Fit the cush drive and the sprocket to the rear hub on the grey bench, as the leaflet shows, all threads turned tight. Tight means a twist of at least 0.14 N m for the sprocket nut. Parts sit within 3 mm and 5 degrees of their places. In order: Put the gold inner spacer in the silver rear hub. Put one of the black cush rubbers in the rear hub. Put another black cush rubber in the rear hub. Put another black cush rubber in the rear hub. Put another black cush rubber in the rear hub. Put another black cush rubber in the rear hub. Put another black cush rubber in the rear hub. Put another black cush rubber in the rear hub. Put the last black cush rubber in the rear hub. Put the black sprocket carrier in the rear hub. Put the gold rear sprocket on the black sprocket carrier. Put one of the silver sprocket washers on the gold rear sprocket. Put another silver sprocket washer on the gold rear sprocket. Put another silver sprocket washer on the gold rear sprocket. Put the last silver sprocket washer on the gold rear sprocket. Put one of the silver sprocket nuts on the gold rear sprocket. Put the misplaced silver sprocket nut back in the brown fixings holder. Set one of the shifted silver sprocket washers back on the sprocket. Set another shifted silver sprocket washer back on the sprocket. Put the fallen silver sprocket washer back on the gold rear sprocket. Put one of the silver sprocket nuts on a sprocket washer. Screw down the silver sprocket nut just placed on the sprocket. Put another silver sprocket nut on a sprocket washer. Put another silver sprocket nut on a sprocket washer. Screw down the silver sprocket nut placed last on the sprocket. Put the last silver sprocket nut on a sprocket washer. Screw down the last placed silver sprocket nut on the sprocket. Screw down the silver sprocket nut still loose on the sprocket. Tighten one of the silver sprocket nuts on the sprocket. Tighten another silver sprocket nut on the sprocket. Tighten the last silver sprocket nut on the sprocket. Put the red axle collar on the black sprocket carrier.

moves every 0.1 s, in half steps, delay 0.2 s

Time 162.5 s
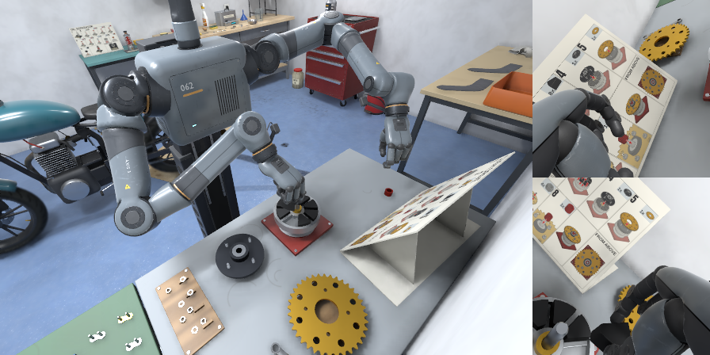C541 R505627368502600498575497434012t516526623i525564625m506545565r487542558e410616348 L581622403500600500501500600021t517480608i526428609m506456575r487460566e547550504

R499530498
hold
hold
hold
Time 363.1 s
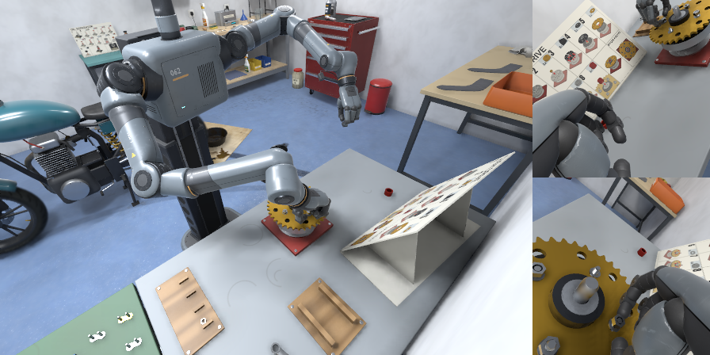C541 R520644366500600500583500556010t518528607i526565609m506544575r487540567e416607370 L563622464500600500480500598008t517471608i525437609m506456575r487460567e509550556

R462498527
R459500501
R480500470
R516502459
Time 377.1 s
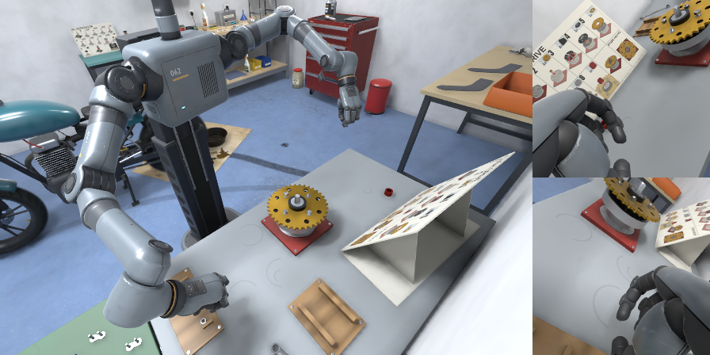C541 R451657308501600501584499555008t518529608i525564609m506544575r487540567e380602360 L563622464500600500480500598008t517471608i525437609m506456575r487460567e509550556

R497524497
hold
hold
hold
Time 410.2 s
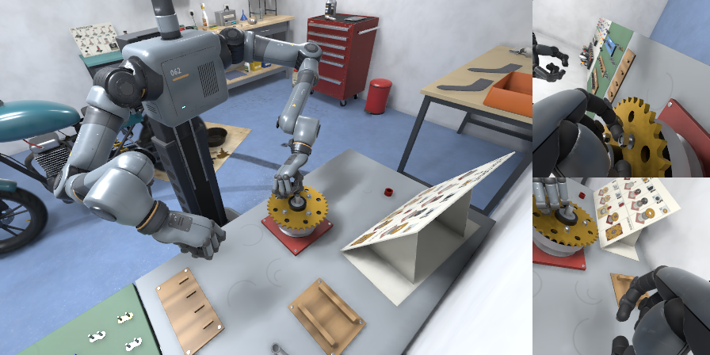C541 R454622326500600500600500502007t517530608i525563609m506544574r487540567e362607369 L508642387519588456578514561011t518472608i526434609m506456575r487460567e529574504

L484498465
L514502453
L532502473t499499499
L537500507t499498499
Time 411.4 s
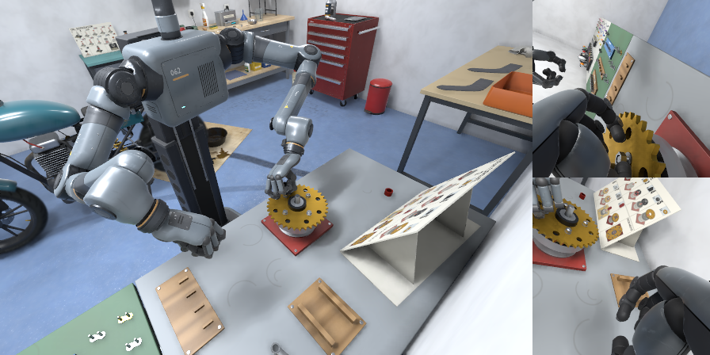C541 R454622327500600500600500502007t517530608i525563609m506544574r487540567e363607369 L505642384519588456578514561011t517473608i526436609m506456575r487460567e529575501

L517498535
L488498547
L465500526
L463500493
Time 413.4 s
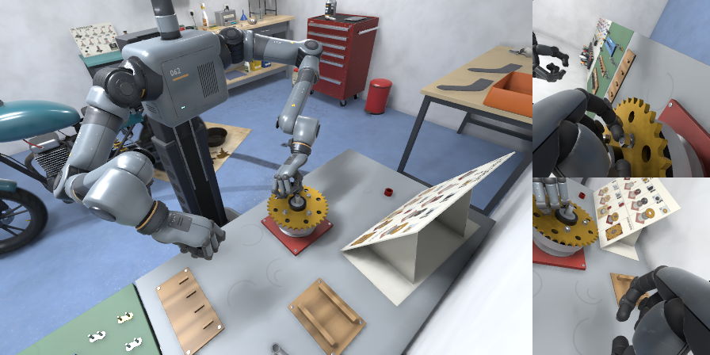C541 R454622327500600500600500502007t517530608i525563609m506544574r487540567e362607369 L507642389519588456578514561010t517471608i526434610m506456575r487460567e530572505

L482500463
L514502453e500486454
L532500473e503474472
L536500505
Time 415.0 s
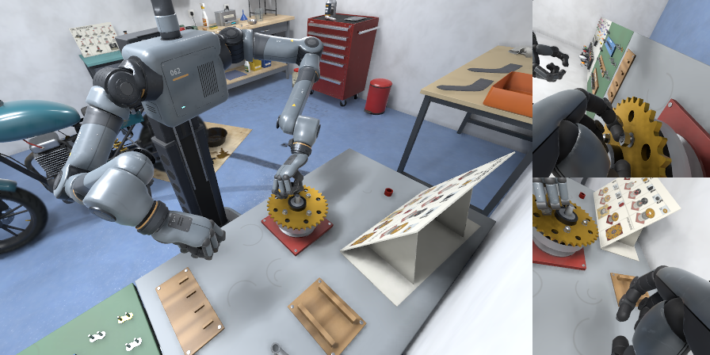C541 R454622327500600500600500502007t517530608i525563609m506544574r487540567e362607369 L508642387519588456578514561010t517472607i526434610m506456575r487460567e530569502

L482498463
L515502455
L533500475
L537500507
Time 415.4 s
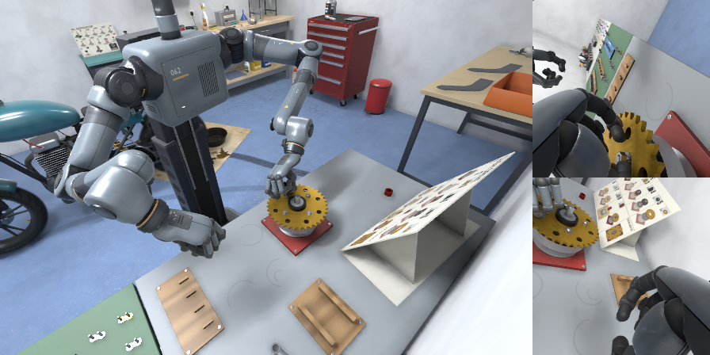C541 R454622327500600500600500502007t517530608i525563609m506544574r487540567e362607369 L504642385519588456578514561011t517473608i526436609m506456575r487460567e530572502

L517498535e505478526
L488498547e503488534
L465500526
L461500494
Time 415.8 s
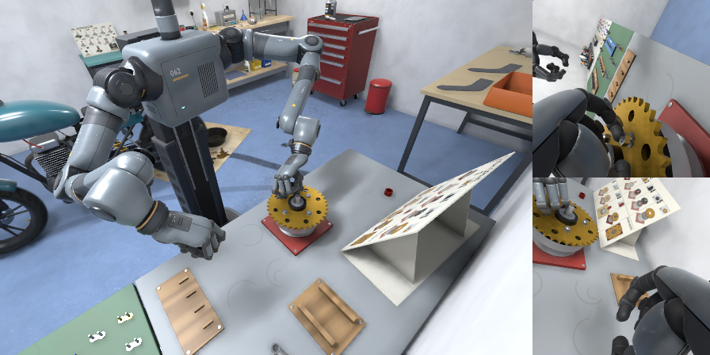C541 R454622327500600500600500502007t517530608i525563609m506544574r487540567e362608369 L508642387519588456578514561010t517472607i526434610m506456575r487460567e530568501

L482500463
L513502455
L516500481
L510500514
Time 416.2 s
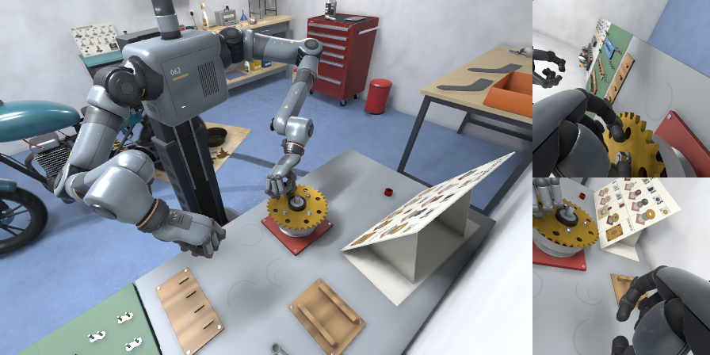C541 R454622327500600500600500502007t517530608i525563609m506544574r487540567e362607369 L504642385519588456578514561011t517473608i526436609m506456575r487460567e530570501

L506498523
hold
hold
hold
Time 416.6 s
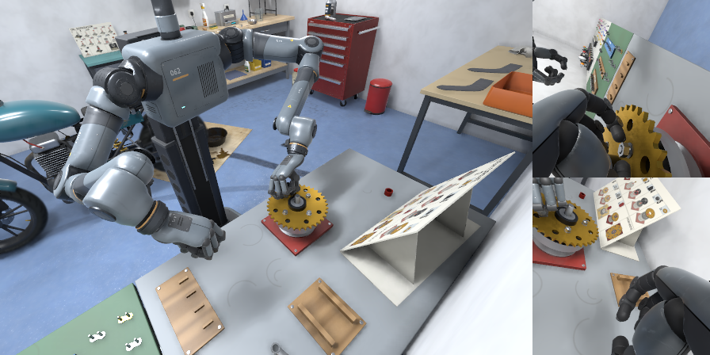C541 R454622327500600500600500502007t517530608i525563609m506544574r487540567e362607369 L506642386519588456578514561010t517472608i526436609m506456575r487460567e530568501

hold
hold
L514500492
L524500489
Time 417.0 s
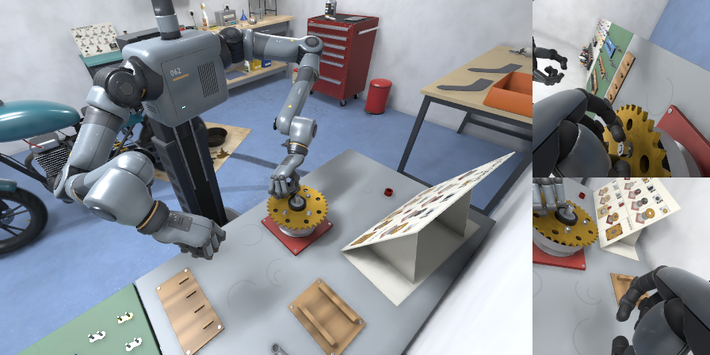C541 R454622327500600500600500502007t517530608i525563609m506544574r487540567e362607369 L506642386519588456578514561010t517472608i526436609m506456575r487460567e530568501

L507500511
L482500532
L464498522
L462498496
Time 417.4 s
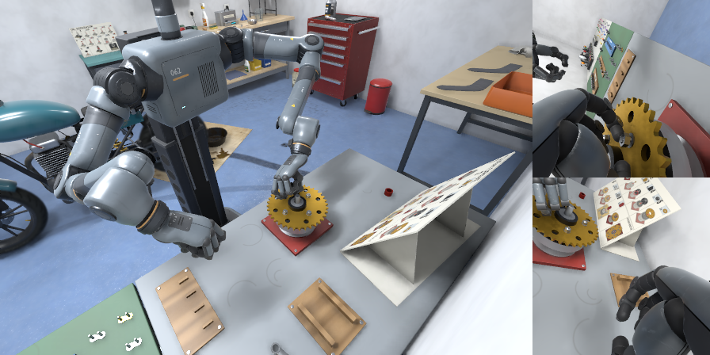C541 R454622326500600500600500502007t517530608i525563609m506544574r487540567e362607369 L508642387519588456578514561010t517472608i526435609m506456575r487460567e530567501

L484500465
L512502453
L530500471e501468467
R497504495 L535502501
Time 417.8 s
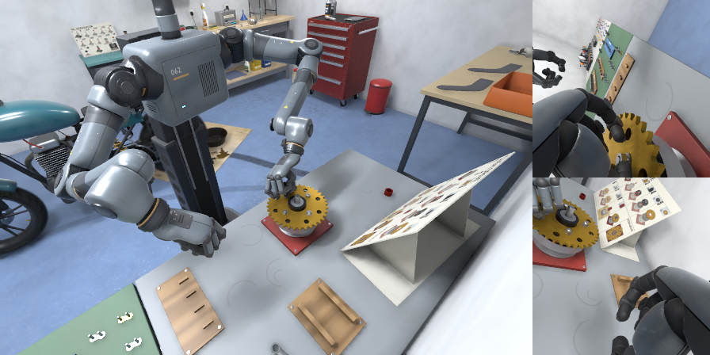C541 R454621328500600500600500503007t517530608i525563609m506544574r487540567e363607369 L504642384519588456578514561011t518473608i526436609m506456575r487460567e530569499

L517498533t499500500
R503496503 L491498546
L468500527
L463500491
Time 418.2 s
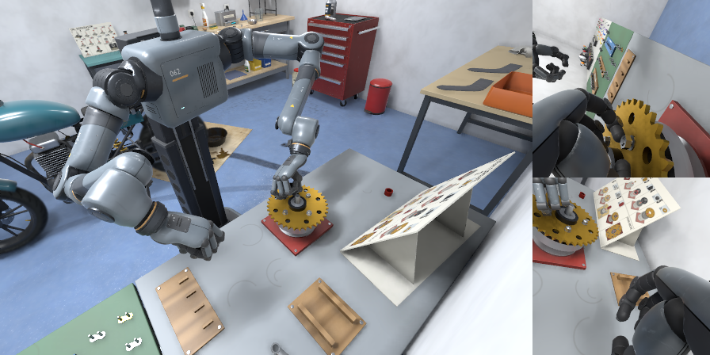C541 R453622326500600500600500502007t517530608i525563609m506544574r487540567e362608369 L507642387519588456578514561009t517471607i526435609m506456575r487460567e530565499

L483500461
R497502497 L514502451
L530500471
L536500503e502460493
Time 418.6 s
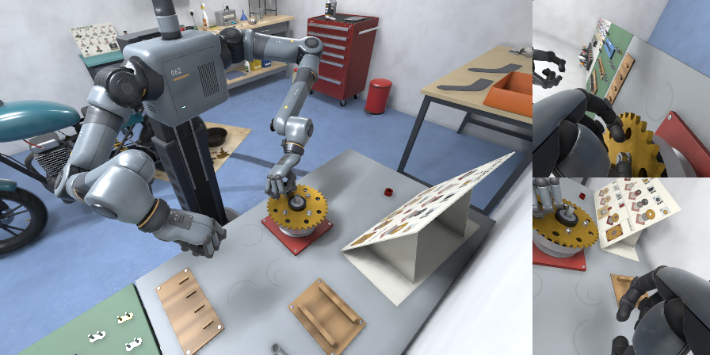C541 R454622327500600500600500503007t517530608i525563609m506544574r487540567e363608369 L504642385519588456578514561011t518473608i526436609m506456575r487460567e530569501

L519498534
L489498546t499501501
L467502525
L462500489
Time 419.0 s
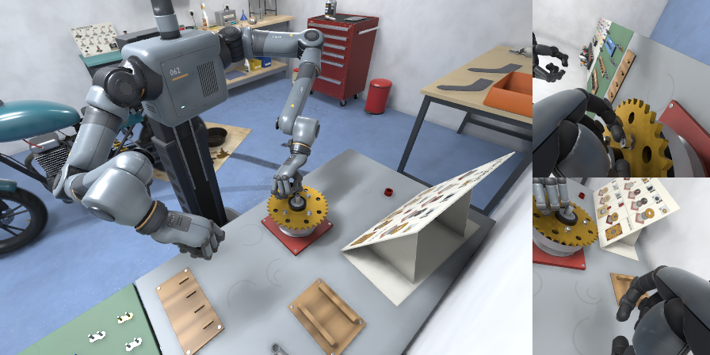C541 R454622327500600500600500502007t517530608i525563609m506544574r487540567e362607370 L507642387519588456578514561009t517471607i526435609m506456575r487460567e530562498

L483500461
L514500453
L530502471
L536502503
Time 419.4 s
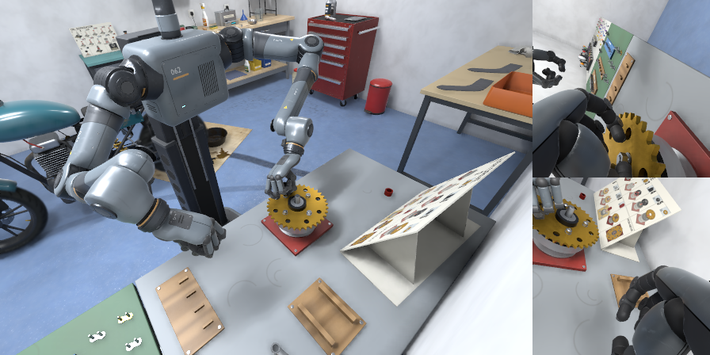C541 R454622327500600500600500503007t517530608i525563609m506544574r487540567e362607369 L504642384519588456578514561011t517473608i526436609m506456575r487460567e530566497

L519498532
L491498546e504510545
L467500525
L463500491
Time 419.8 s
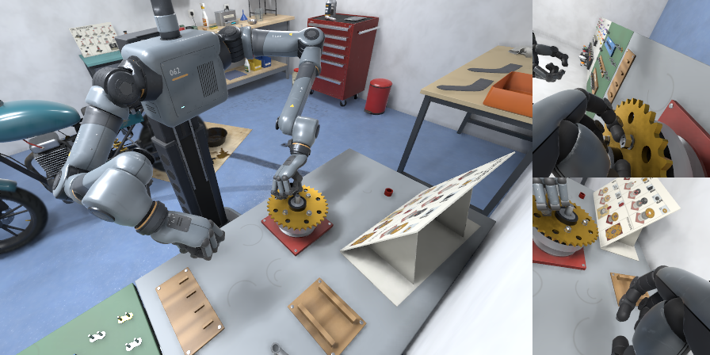C541 R454622327500600500600500502007t517530608i525563609m506544574r487540567e362607370 L507642387519588456578514561010t517472607i526435609m506456575r487460567e530561498

L482500461
L512500451
L532502471
L536502503t500498499
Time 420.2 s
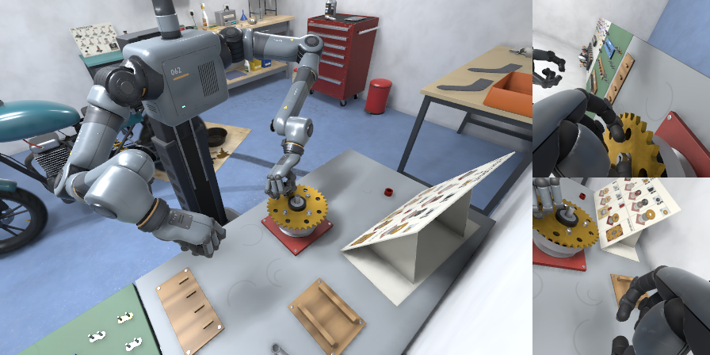C541 R454621327500600500600500503007t517530608i525563609m506544574r487540567e362607369 L504642385519588456578513561011t518474608i526436609m506456575r487460567e530567500

L519500532
L491500546t499501501
L467498525
L461498492
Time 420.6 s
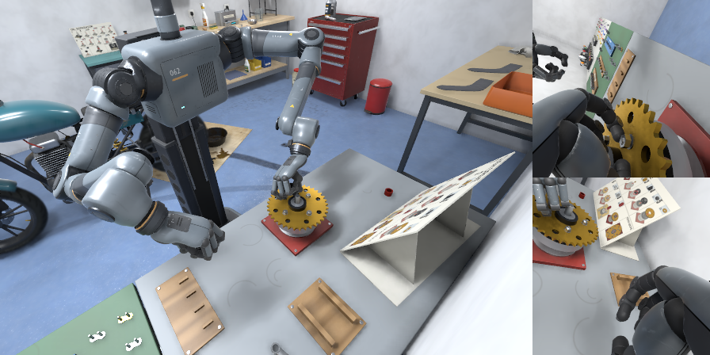C541 R454622327500600500600500502007t517530608i525563609m506544574r487540567e362607369 L507642388519588456578514561009t517471607i526435609m506456575r487460567e531562500

L482500463
L514500453
L532502471
L537502500e501472498
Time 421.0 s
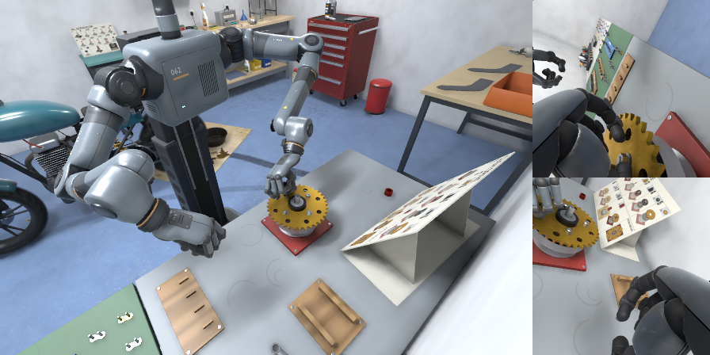C541 R454621327500600500600500503007t517530608i525563609m506544574r487540567e362607369 L504642385519588456578514561011t518474608i526436609m506456575r487460567e530566499

L519500532t499500500
L489498546
L467498525
L461500492
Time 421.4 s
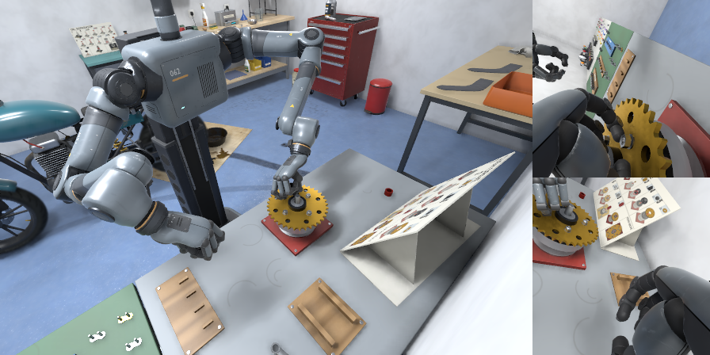C541 R454622327500600500600500502007t517530608i525563609m506544574r487540567e362608369 L507642387519588456578514561009t517471607i526435609m506456575r487460567e530561498

L484502463
L514500451
L531500469e499470463
L535502501e501486504
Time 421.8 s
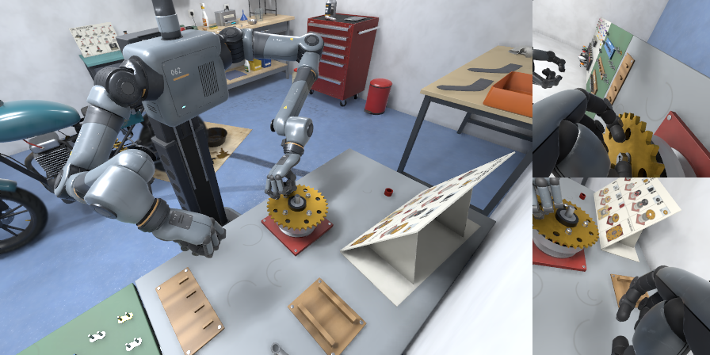C541 R454621327500600500600500503007t517530608i525563609m506544574r487540567e363608369 L504642385519588456578514561011t518473608i526436609m506456575r487460567e530566499

L517500535e504490530
L489498546t498501501e503502543
L467498523t500501501e500524525
L463500491e498532499
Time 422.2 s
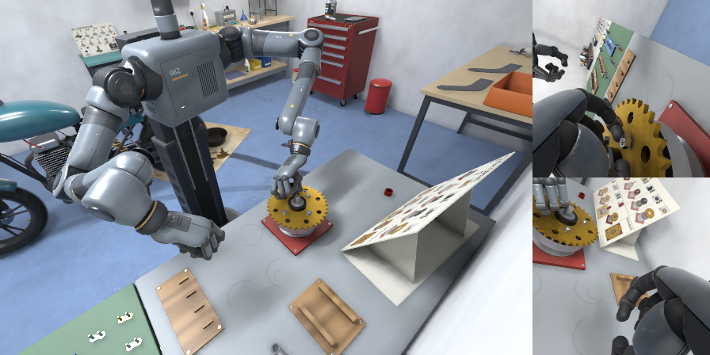C541 R454622327500600500600500502007t517530608i525563609m506544574r487540567e362607369 L507642387519588456578514561009t517471607i526435609m506456575r487460567e530562498

L484502463e497516472
L514500453
L530502471
L535504501t499498499
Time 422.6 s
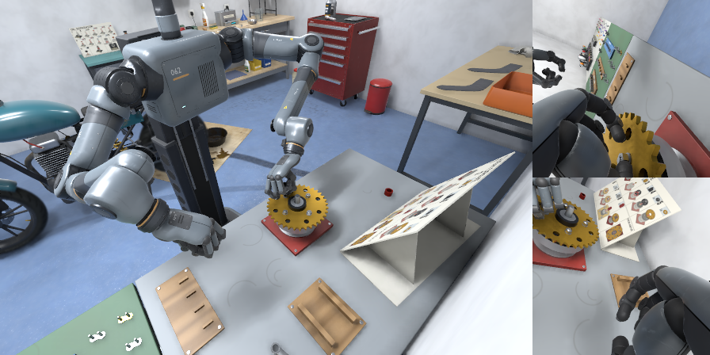C541 R454621327500600500600500503007t517530608i525563609m506544574r487540567e363607369 L504642384519588456578514561011t518474608i526436609m506456575r487460567e530565497

L517500533e504492530
L489498546t498501500e504520553
L467498525t499501500e500532533
L463500493t500501500
